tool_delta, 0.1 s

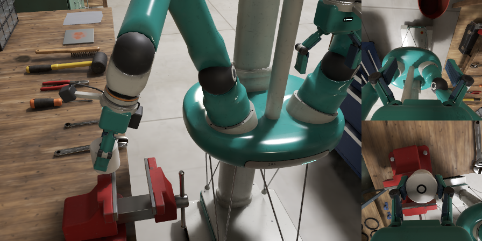R -159 464 534, -34 94 -2, -5 0 100, 55. L 286 315 617, 0 100 0, -98 0 -19, 96. Camera 1502, 0 58 81, 100 0 0

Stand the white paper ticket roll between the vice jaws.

R463476490504500490491 L500500500
